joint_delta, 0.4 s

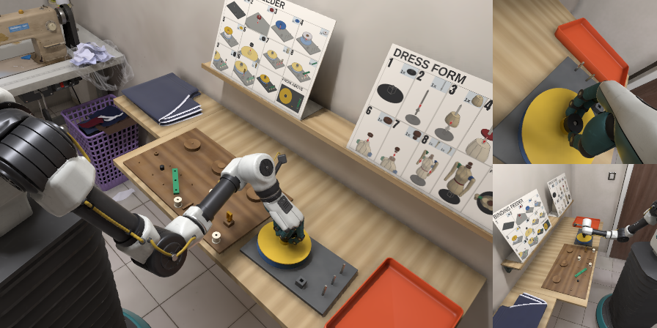R joints 17 24 83 -15 -98 85, 432 -497 72, 1 0 -100, -6 -100 0, 20, tips 7 31 123, 26 63 124, 6 69 125, -10 43 56, -22 42 51. Torso joints 435. Base. Camera -245 -697 919, 67 34 -66, 51 -86 8

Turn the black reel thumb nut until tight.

R508498491497481517485t517530488i496488496m499482493r500499500l501500501 B500500500
